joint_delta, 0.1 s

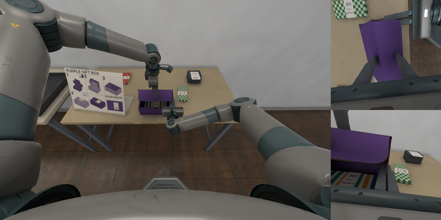R joints 64 20 -112 106 -22 -94 112, 680 -47 111, 99 -1 -17, -2 -100 -1, 2. L joints 108 17 -121 96 96 -61 -15, 652 61 198, 16 0 -99, -99 0 -16, 61. Torso joints 766. Base. Head 0 52. Camera 131 0 684, 61 0 -79, 0 -100 0

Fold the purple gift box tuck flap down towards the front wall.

R500501502503502503502498 L483493493479481513497499 B500500500
